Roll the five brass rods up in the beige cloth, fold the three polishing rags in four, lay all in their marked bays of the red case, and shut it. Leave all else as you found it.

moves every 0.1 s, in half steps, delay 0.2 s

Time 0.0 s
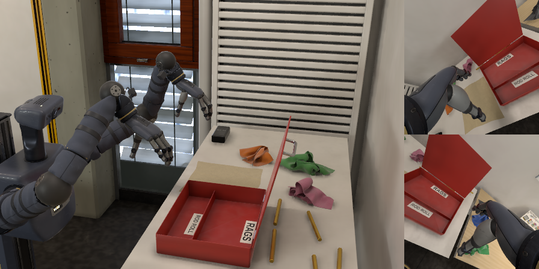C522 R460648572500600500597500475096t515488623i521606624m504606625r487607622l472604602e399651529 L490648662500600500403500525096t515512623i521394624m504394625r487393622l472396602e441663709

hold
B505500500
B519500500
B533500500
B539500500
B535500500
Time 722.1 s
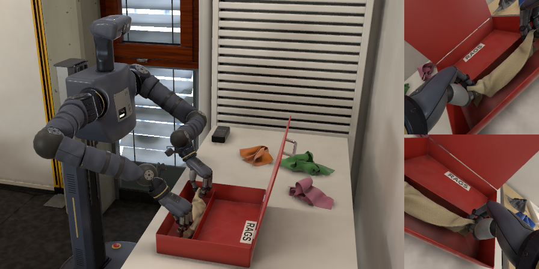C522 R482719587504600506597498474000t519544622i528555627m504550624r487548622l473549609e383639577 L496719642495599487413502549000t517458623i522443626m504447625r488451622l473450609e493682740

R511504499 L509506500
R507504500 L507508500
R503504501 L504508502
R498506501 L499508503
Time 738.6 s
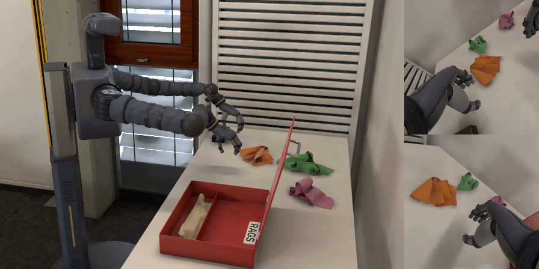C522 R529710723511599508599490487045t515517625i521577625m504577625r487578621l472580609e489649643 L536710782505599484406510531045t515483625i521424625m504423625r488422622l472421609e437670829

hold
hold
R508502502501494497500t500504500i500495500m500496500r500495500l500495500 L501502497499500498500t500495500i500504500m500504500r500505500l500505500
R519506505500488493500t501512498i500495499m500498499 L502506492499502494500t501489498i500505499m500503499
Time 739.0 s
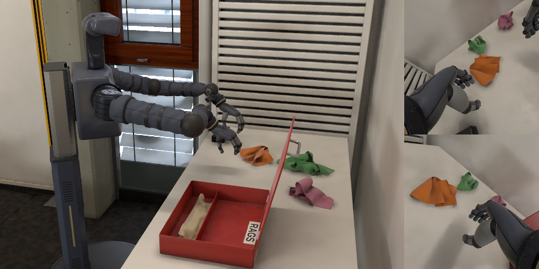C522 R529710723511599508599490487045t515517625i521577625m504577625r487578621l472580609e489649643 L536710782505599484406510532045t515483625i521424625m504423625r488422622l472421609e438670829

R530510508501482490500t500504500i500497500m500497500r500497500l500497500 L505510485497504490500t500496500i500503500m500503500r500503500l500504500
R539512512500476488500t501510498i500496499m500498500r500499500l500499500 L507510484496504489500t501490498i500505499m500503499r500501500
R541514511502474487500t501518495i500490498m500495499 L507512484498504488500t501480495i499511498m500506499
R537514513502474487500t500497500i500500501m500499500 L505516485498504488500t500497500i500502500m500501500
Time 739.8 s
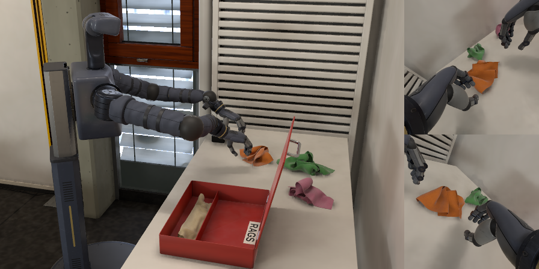C522 R542715727523596514595475517032t515525624i521571625m504572625r487573621l472575609e488652641 L539715776518596479410525536029t515473624i521430625m504428625r488427622l472425609e436676828

R520514511503480489500e487544489 L507514492497504490500
R511510512502482492500e473584485 L503510494498504492500
R508508509502484492500e460608486 L501510495498502492500
R513510499502488492500e453608495 L503510494496502493500
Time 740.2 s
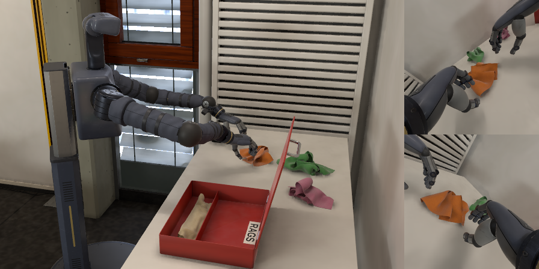C522 R548719730528594520588467533036t515521624i521572625m504572625r487573621l472575609e487657639 L541718774525594476414533538036t515478625i521428625m504428625r488427622l472425609e435680826

R520518498502488492500e465572499 L505516493496504493500
R521522504505484493500e486530503 L506520494496504493500
R518522511505482493500 L506524494496502493500
R515522510505482493500 L506524494496502493500
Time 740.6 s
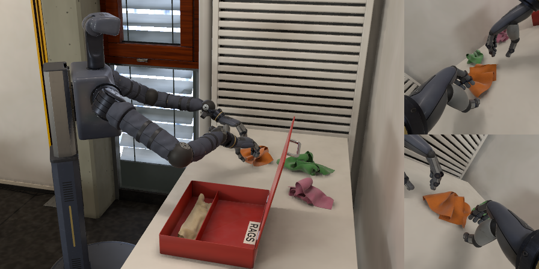C522 R551722731531592524582461542036t515521624i521572625m504572625r487573621l472575609e479677638 L542721772530591473417539540036t515479625i521428625m504428625r488427622l472425609e434682825

R514524508505484493500e495514507 L504524495496504493500
R512522505505486493500e493520508 L505522497498502492500
R507520505504488495500e495514507 L503520498499502494500
R505512504502492496500e497508506 L501514497498502497500
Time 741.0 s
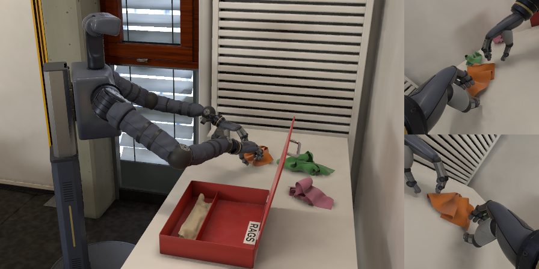C522 R555727733532589532574456551036t515521624i521572625m504572625r487573621l472575609e478679639 L543726771534589470420545540036t515479625i521428625m504428625r488427622l472425609e433686822

R501506502502496499500e498504504
L500502500
hold
hold
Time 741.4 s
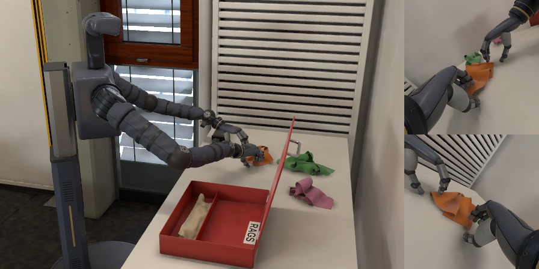C522 R556729734532588535570453554036t515521624i521572625m504572625r487573621l472575609e477681641 L544729771536588468421547540036t515479625i521428625m504428625r488427622l472425609e433688820

hold
hold
R499500503 L498500501
hold
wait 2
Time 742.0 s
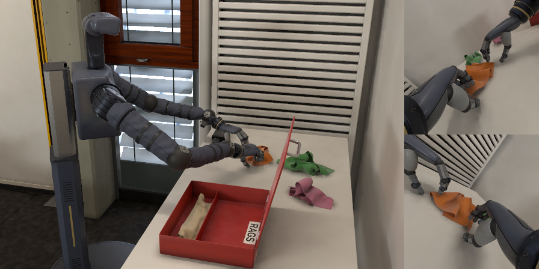C522 R556729734532588535570453554036t515521624i521572625m504572625r487573621l472575609e477681641 L544729771536588469421547540036t515479625i521428625m504428625r488427622l472425609e433688820

R497490499498504501500 L503488501500502504500
R496480500496510505500 L504476500500504509500
R494470501493516508500 L508464498502506515500
R492462502493522511500 L510460497502510520500
R492466502493524511500 L511460496501510518500
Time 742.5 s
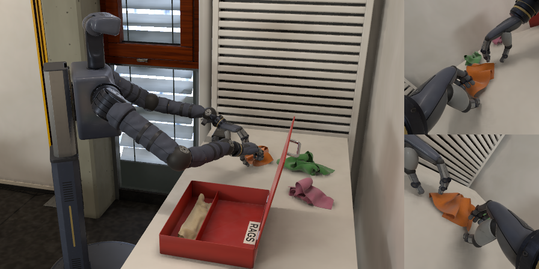C522 R555727734532589533573455552036t515521624i521572625m504572625r487573621l472575609e477681641 L544726771532589468420544542036t515479625i521428625m504428625r488427622l472425609e435686820

R495472503494524510500 L511466496500510516500
R497476502497524511500 L514472497502510515500
R496476505497524511500 L515472494501508513500
R497478502497524511500 L513476495501508513500
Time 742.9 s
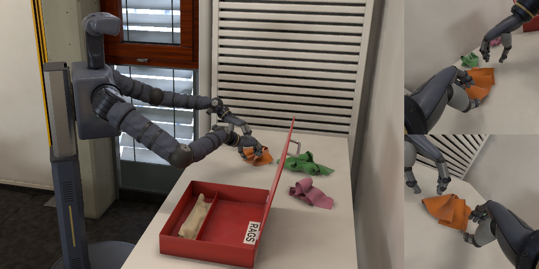C522 R554720734529593523584464540036t515521624i521572625m504572625r487573621l472575609e479680643 L546719770518593467418532548036t515479625i521428625m504428625r488427622l472425609e442678818

R495480503497524511500 L513478495502510512500
R498484504497524511500 L517482493502510512500
R499488503497522511500 L517484493501508511500
R500494500498518508500 L512490493500506509500
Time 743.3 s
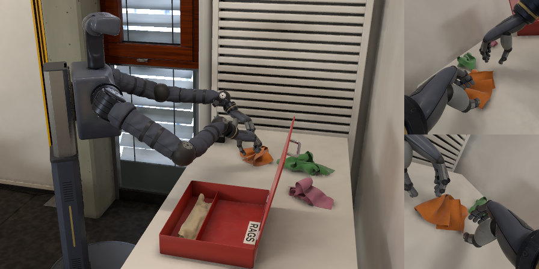C522 R553716734524596516593472524036t515521624i521572625m504572625r487573621l472575609e481680648 L548714769506594467419523554036t515479625i521428625m504428625r488427622l472425609e450671811

R498496501499514505500 L509496495500504507500
R498496501498508504500 L504498495500502504500
hold
hold
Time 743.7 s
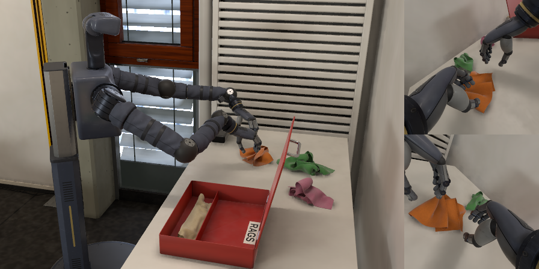C522 R552714735520597512597479510036t515521624i521572625m504572625r487573621l472575609e483679653 L551711768497594467420518558036t515479625i521428625m504428625r488427622l472425609e457663800

hold
R500500496 L499500498 B501500501
R496500493 L496500493500502500500 B502500504
R491502489500502500500 L493500488 B505500507
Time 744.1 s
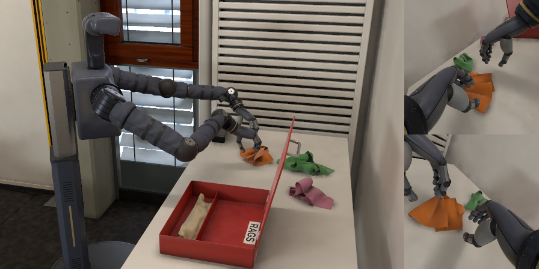C522 R552714735520597511597479510036t515521624i521572625m504572625r487573621l472575609e483679654 L551711768496595468421517558036t515479625i521428625m504428625r488427622l472425609e457662799

R487502485 L488500484500502500500 B507500511
R485500478500504500500 L488502479500502500500 B509500515
R481500471500504500500 L487500473500504500500 B511500518
R479500464500504500500 L485498465500506500500 B513500519
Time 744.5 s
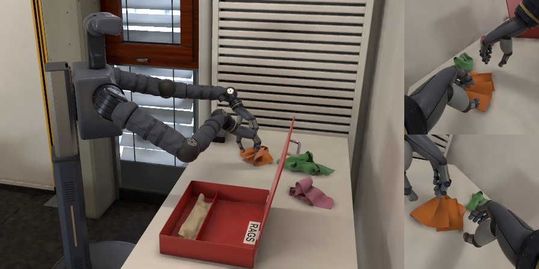C522 R552714736520597511597479511036t515521624i521572625m504572625r487573621l472575609e486679654 L550711769497595468420517558036t515479625i521428625m504428625r488427622l472425609e456664803

R479500455500506500500 L486500455500506500500 B513500520
R480500449500508500500 L486500448500506500500e499506503 B514500521
R479500447500508500500 L488500447500508500500 B514500522
R479500447500506500500 L489500449498508501500 B513500521
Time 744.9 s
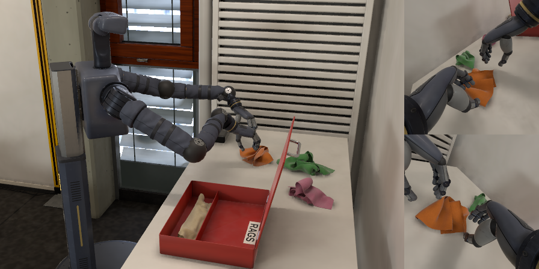C522 R552714739520597512597479513036t515521624i521572625m504572625r487573621l472575609e492679654 L550711772497595468419517556036t515479625i521428625m504428625r488427622l472425609e454667811

R482500448499506503500 L491500448498508501500 B512500519
R485500449499508503500 L492498449500508500500 B511500516
R488500454500508500500 L497498454500506500500 B509500514
R491500459500506500500 L498500460500506500500 B507500511
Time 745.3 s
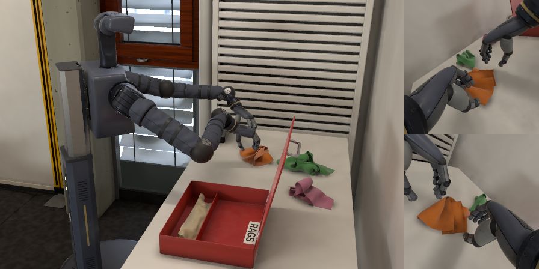C522 R552714740519597512597479513036t515521624i521572625m504572625r487573621l472575609e499679652 L549711773497595468419516556036t515479625i521428625m504428625r488427622l472425609e455668815

R494498469500504500500 L500500468500506500500 B504500507
R496500477500504500500 L502498476
R499500482500504500500 L503498482499502498500
R499498487 L503498489 B500500497
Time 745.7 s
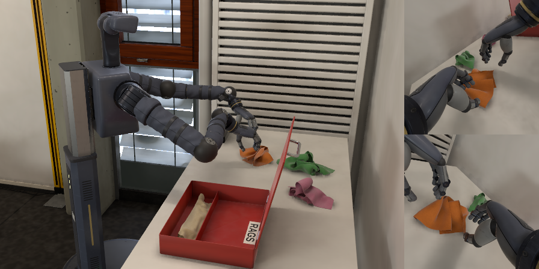C522 R552714738519597512597479512036t515521624i521572625m504572625r487573621l472575609e502677650 L550711771496595468419516557036t515479625i521428625m504428625r488427622l472425609e456669815

L500500496500502500500 B501500495
B501500494
R500500507 L499500505 B501500493
R497500511500498500500 L494500510500498500500 B501500492
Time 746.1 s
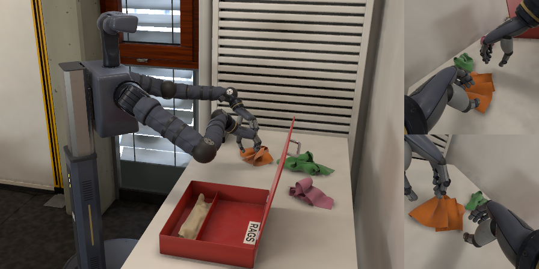C522 R552714734520597511597479510036t515521624i521572625m504572625r487573621l472575609e500677647 L551711767496595468421517559036t515479625i521428625m504428625r488427622l472425609e458668812

R496500514 L492500514500496500500 B501500491
R496500516500498500500 L493500516500496500500 B501500490
R497498518500496500500 L492498518500496500500 B501500488
R498500520500496500500 L491500521500496500500 B501500487
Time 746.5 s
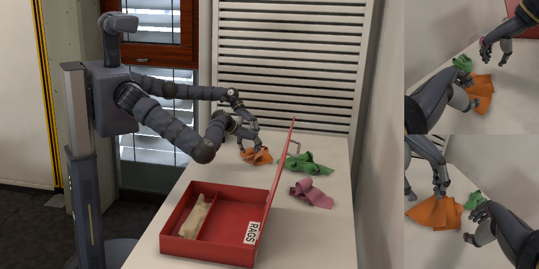C522 R553714733520597511597479508036t515521624i521572625m504572625r487573621l472575609e500677646 L552711766496595468421517559036t515479625i521428625m504428625r488427622l472425609e459669813

R494500522500496500500 L491500524500496500500 B502500486
R494500526500494500500 L489500525500496500500 B502500485
R495500528500494500500 L489500529500494500500e484500532 B502500484
R495500531500494500500 L487500530500494500500 B502500483
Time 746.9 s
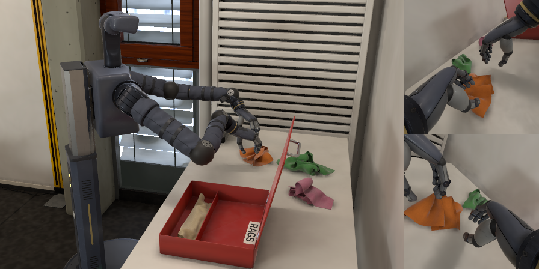C522 R552714732520597511598479507036t515521624i521572625m504572625r487573621l472575609e498678646 L552711765496595468422517560036t515479625i521428625m504428625r488427622l472425609e460670816

R494498533500494500500 L487498533500494500500 B502500482
R495498535500494500500 L485500534500494500500 B502500481
R493500536500492500500 L484500537500494500500 B502500480
R492502539500492500500 L483500539500492500500 B502500479
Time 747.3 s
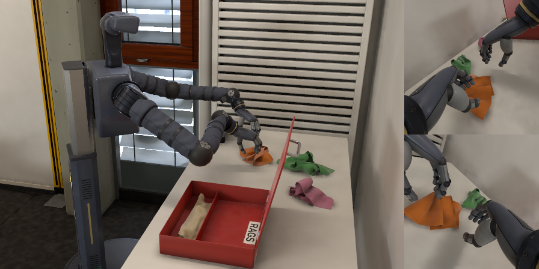C522 R553714730520597511598479507036t515521624i521572625m504572625r487573621l472575609e497679645 L552711763496595468422517561036t515479625i521428625m504428625r488427622l472425609e462671820

R493500541500492500500e506512531 L483500539500492500500 B502500478
R493498541500492500500 L483500542500492500500 B503500478
R493500543500492500500 L482500545498492501500 B503500477
R493500548500492500500 L483500547498492501500 B503500477
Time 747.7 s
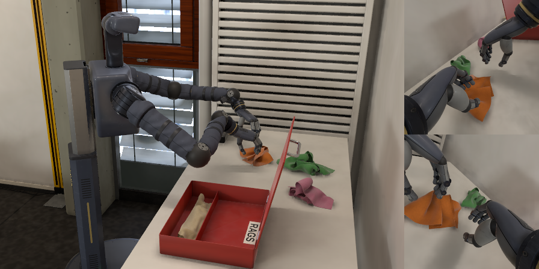C522 R553714729520597510598480507036t515521624i521572625m504572625r487573621l472575609e494681645 L552711762496595468423517561036t515479625i521428625m504428625r488427622l472425609e464672824

R493500548500492500500 L483500547500492500500 B502500477
R492500546500490500500 L481500548500492500500e473494541 B502500476
R490498547502490499500 L481500548501490502500e471494542 B503500476
R491498549502490499500 L481498548500490500500e472498539 B503500476
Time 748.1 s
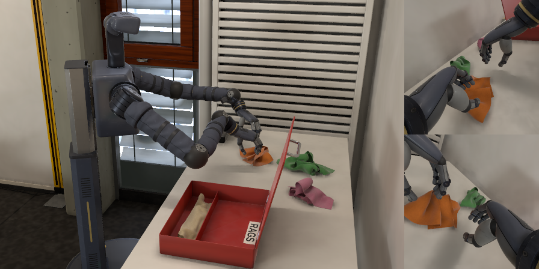C522 R553714729520598510598480506036t515521624i521572625m504572625r487573621l472575609e492682646 L553711762495595468423517561036t515479625i521428625m504428625r488427622l472425609e466674828

R494500550500490500500 L482500549500492500500 B503500476
R494500550500490500500 L480500550500492500500 B503500475
R491500549500492500500 L479500549500490500500 B503500475
R491500549500492500500 L480500550500490500500 B503500476
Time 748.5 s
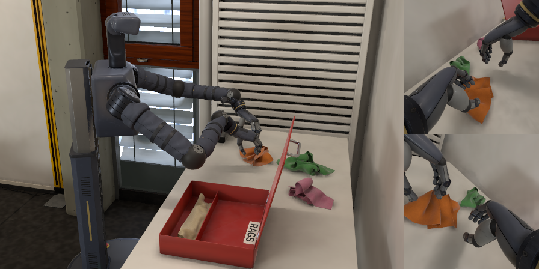C522 R553714729520597510598479506036t515521624i521572625m504572625r487573621l472575609e490683646 L553711762495595468423517562036t515479625i521428625m504428625r488427622l472425609e469673832

R492498551500490500500 L480498550500490500500 B502500477
R492500551500490500500 L480500550501490502500 B502500477
R491500549500490500500 L482500549501492502500 B503500477
R495500547500490500500 L483500547500492500500 B503500477
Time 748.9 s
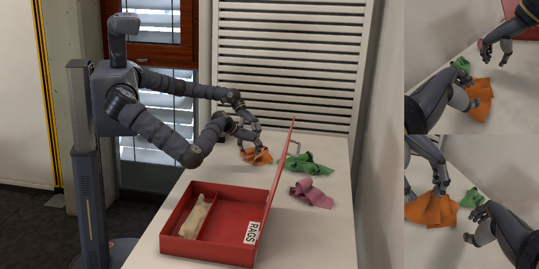C522 R553714728520598510598480506036t515521624i521572625m504572625r487573621l472575609e488683647 L553711761496595468423517561036t515479625i521428625m504428625r488427622l472425609e470672836

R495500547500492500500 L483502547500492500500 B502500478
R494500545502492499500 L483500547500492500500 B502500479
R492498546502490499500e505506529 L483498547500492500500e469486534 B503500479
R493498543500492500500 L482500545500492500500e470484533 B503500480
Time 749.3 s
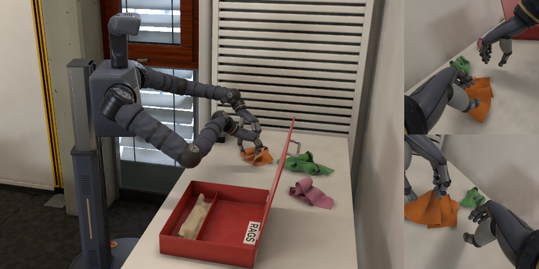C522 R553714729519598510598480506036t515521624i521572625m504572625r487573621l472575609e486682648 L553711762495595468423517562036t515479625i521428625m504428625r488427622l472425609e472671839

R494500542500492500500 L484500541498492501500 B502500481
R496500541500492500500 L484500541499492503500 B502500482
R494500538500492500500 L486498540500492500500 B502500483
R494500538500492500500 L487500537500492500500 B502500485
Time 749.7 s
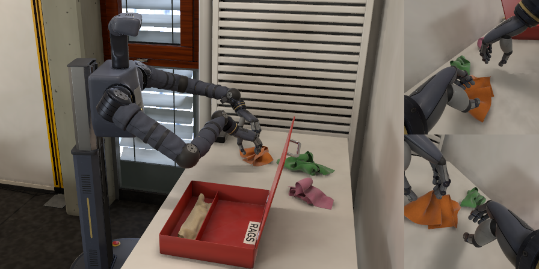C522 R553714729520597510598480506036t515521624i521572625m504572625r487573621l472575609e484683650 L553711762495595468423517562036t515479625i521428625m504428625r488427622l472425609e474669842

R495500535500494500500 L488500535500494500500 B501500486
R496498532500494500500 L488500532500494500500 B501500486
R495498528499494498500 L487500530500494500500 B501500487
R496498525501494497500 L488498528500494500500 B502500489
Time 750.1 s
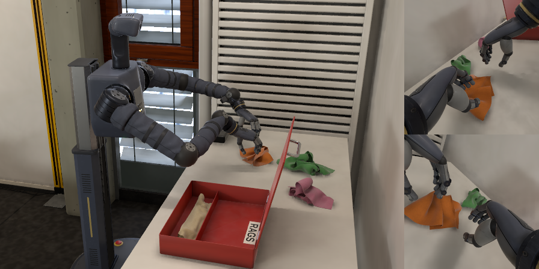C522 R553714730519598510598480507036t515521624i521572625m504572625r487573621l472575609e483682651 L552711763495595468422517561036t515479625i521428625m504428625r488427622l472425609e474667844

R496500525502496499500 L489500525500496500500 B502500491
R498500524500496500500e500504521 L492502523500496500500 B501500492
R499500522500496500500 L493500520500496500500 B500500493
R496500516500496500500 L493498516 B500500494
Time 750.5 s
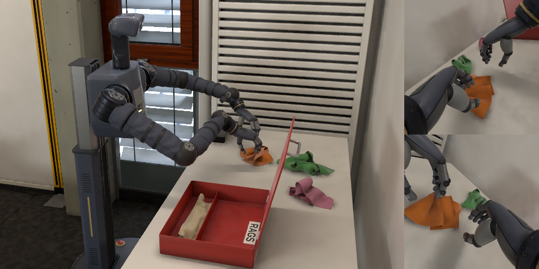C522 R553714731520597511597479507036t515521624i521572625m504572625r487573621l472575609e482682652 L552711764496595468422517560036t515479625i521428625m504428625r488427622l472425609e474664845

R496500514 L494500513501498502500 B501500495
R500500512500498500500 L497500511
R500500509 L499500510500498500500
R498500508500498500500 L499500510
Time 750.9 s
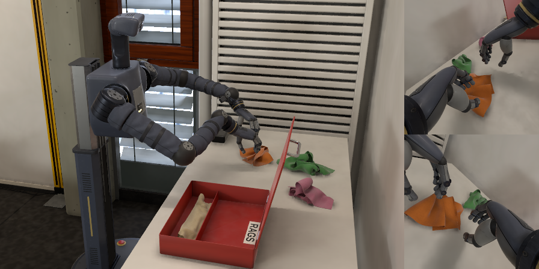C522 R552714732520597511597479508036t515521624i521572625m504572625r487573621l472575609e481682654 L551711765496595468422517560036t515479625i521428625m504428625r488427622l472425609e474663846

R497498506 L497498506
R499498505 L498498504500498500500
R501500502
hold
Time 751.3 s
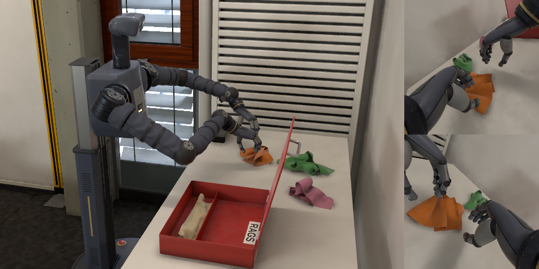C522 R552714734520597511597479509036t515521624i521572625m504572625r487573621l472575609e482682655 L551711767496595468421517559036t515479625i521428625m504428625r488427622l472425609e473662847

hold
R500500500i500501500 Lt500498500m500501500r500501500l500501500
R504500502501506502500t500496500i500504500m500504500r500504500l500504500 L508498498502504503500t500495499i500501500r500502500l500502500
R507502505502514503500e508492518 L518498495502506508500t501490498i500504499m500502499
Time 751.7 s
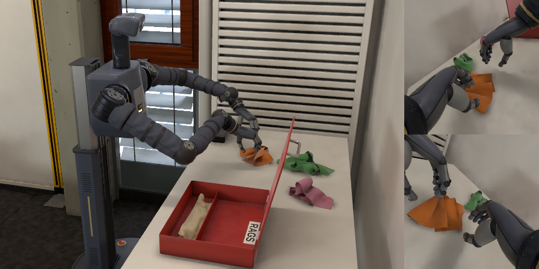C522 R553714734520597511597479509036t515521624i521572625m504572625r487573621l472575609e482682655 L551711767496595468421517559036t515479625i521428625m504428625r488427622l472425609e473662847

R512506509503522505500e512484525 L528496493502510512500t500499500i500502500m500501500
R516510512503528505500e514482536 L533496490503514514500t500503500
R515512510504530507500e513480539 L534496487504516516500
R512514509506530506500e515476538 L532498487504516516500
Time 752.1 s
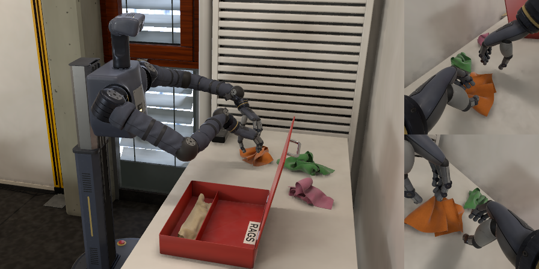C522 R554715736518598510598482497043t515518624i521576625m504576625r487577621l472579609e483680659 L555710766488595470424510564028t515473624i521430625m504430625r488429622l472427609e477664843

R510516510506530506500e513476539 L529498486504514516500
R509516508503528505500e511478540 L527498487506514515500
R509518508502522503500e506484535 L527498487507514512500
R510520506501516502500e502490529 L525502488505512509500
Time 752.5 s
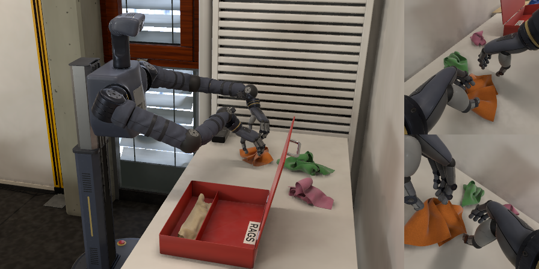C522 R557718738516598510596487473043t515518624i521576625m504576625r487577621l472579609e486676667 L562710764473593475431499572032t515477624i521430625m504430625r488429622l472427609e489666833

R507524505502512503500e503490526 L523504487505510509500
R506528506501510502500e504486523 L522504485505510509500
R506532506501512502500e502486529 L521504484505510509500
R504532507501512502500e499492531 L517504486505510509500
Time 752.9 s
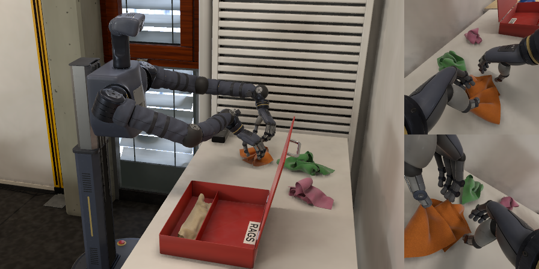C522 R559723740515598509592490462043t515518624i521576625m504576625r487577621l472579609e487673674 L567711761463591482438491578032t515477624i521430625m504430625r488429622l472427609e498665822

R502526503499510503500e498494524 L512504489504508507500
R501520502501506502500e500494516 L508504491502506503500
R500510500500504500500
L501500497502500499500
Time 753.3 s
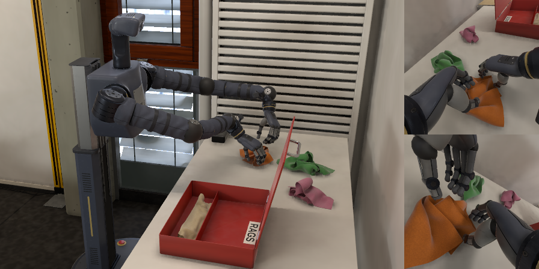C522 R560730741514599508589491455043t515518624i521576625m504576625r487577621l472579609e488671680 L570712758457589487445485582032t515477624i521430625m504430625r488429622l472427609e504663811

R500498500500500500500
hold
Rt500505500i500496500m500496500r500496500l500496500
R500500500t500513500i500488500m500488500r500488500l500488500
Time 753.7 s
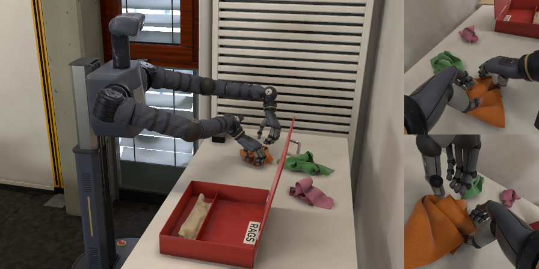C522 R560731741514599508588491454043t515518624i521576625m504576625r487577621l472579609e488670681 L570712758457589488445484582032t515477624i521430625m504430625r488429622l472427609e505663809

R500502500i500488500l500488500
Rt500511500i500488500m500488500r500488500l500488500
Rt500503500i500499500m500498500
Rt501510497i500494498m500497499r500494500l501494500
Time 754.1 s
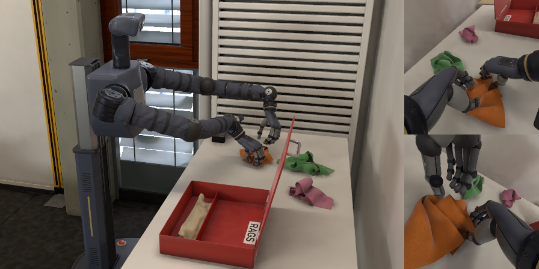C522 R560731741514599508588491454021t515529624i521565625m504566625r487566621l472568609e488670681 L570712758457589488445484582032t515477624i521430625m504430625r488429622l472427609e505663809

Rt500502500i500496500m500497500r500497500
Rt500502500m500495500r500497500
Rt500500502i500498501l500499500
Rt501506498i500496498m500498499r500495500l500496500
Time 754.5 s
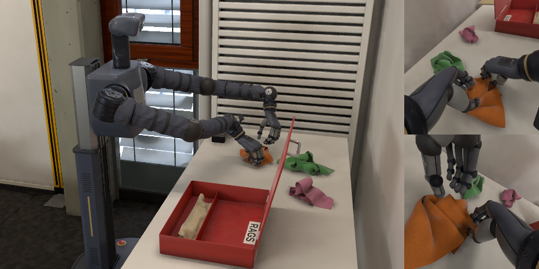C522 R560731741514599508588491454010t515535623i521559625m504561625r487560622l473561609e487670681 L570712758457589488445484582032t515477624i521430625m504430625r488429622l472427609e505663809

Rt502523491i499487495m501494497r500495500l500495500
Rt504532484i499482492m501490496r500495500l500495500
Rt503525488i499486495m500492497
Rt503522490m500495499l500498500
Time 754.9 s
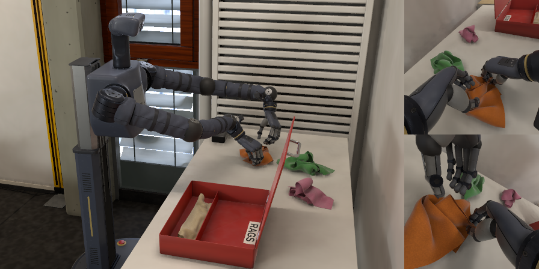C522 R560731741514599508588491454000t516541622i521555624m504556624r487555622l473557609e487670681 L570712758457589488445484582032t515477624i521430625m504430625r488429622l472427609e505663809

R500500500t502518492i499488496m500497499r500499500
Rt501514495i500490497r500498500l500498500
R499500503t501509497i500492498m500498500
Rt501506498i500494498m500499500
Rt500504499i500495498r500499500l500499500
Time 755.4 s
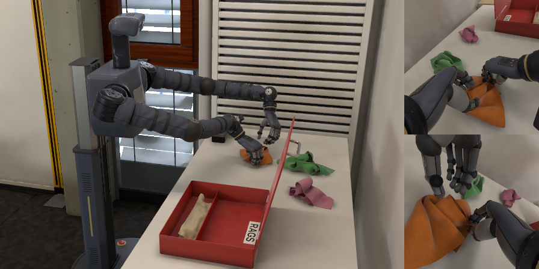C522 R560731741514599508588491454000t516542623i520556625m504554624r487552622l472554609e487670681 L570712758457589488445484582032t515477624i521430625m504430625r488429622l472427609e505663809

Rt500503499i500496499r500499500l500499500
Rt500501500i500497499m500500501
hold
R500500500t499500500i500498499
hold
Rt500506498i500495499m500498499
Rt501513495i499492497m500497498
Rt502518493i499489496m500495497
Rt502518493r500499500l500499500
hold
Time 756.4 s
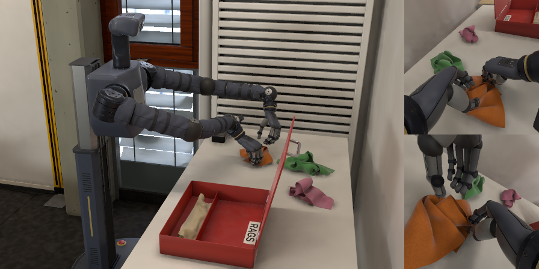C522 R560731741514599508588491454000t515540623i521554625m504554624r487550622l472552609e487670682 L570712758457589488445484582032t515477624i521430625m504430625r488429622l472427609e505663809

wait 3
R499500498
hold
R501500497
hold
hold
L502506496i500501500m500501500r500502500l500502500
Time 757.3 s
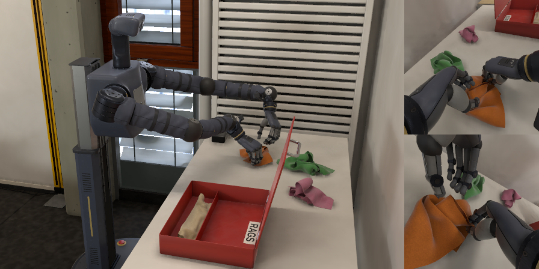C522 R560731741514599508588491454000t515541623i521554625m504554624r487549622l472551609e487670681 L570712758457589488445484582032t515477624i521430625m504430625r488429622l472427609e505663809

L506512494t500497500i500502500
L508518491t501487497i500507498m500503499l500501500
L511524487t500497500i500502500m500501500
L509526488t501488497i500507499m500504499
